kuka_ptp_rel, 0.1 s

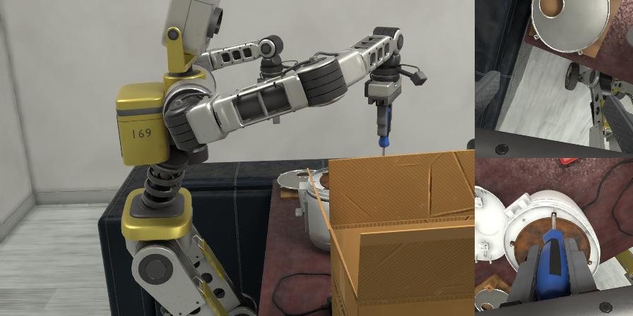R joints 110 23 -97 77 -71 94 -95, 500 -95 323, -2 2 -100, -52 -85 -1, 24. L joints 132 98 -120 128 93 -103 31, 287 390 241, 0 0 -100, 0 -100 0, 110. Torso joints 397. Base. Camera 97 -1621 817, 3 94 -33, 100 -6 -7

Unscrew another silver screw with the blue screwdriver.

R: PTP_REL {A1 0.56, A2 0.10, A3 -0.77, A4 0.21, A5 0.52, A6 -0.51, A7 11.73}
R: GRIP(0.0)
L: PTP_REL {A1 0.01, A2 -0.05, A3 0.01, A4 0.05, A5 0.03, A6 -0.01, A7 0.09}
